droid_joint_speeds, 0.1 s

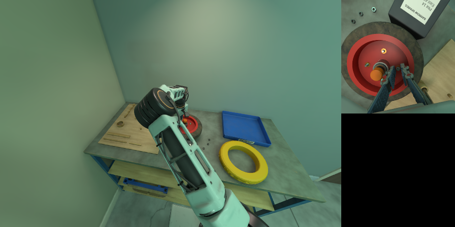R joints -54 59 -56 83 52 65 115, 570 203 988, 1 0 -100, -80 59 0, 19. Torso joints 448. Base. Camera 3 151 1593, 74 14 -65, 19 -98 0

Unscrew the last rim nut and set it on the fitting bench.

[-0.01, 0.01, -0.03, 0.00, 0.00, 0.00, 0.20, 0.87, -0.001, 0.000, 0.000, 0.00]
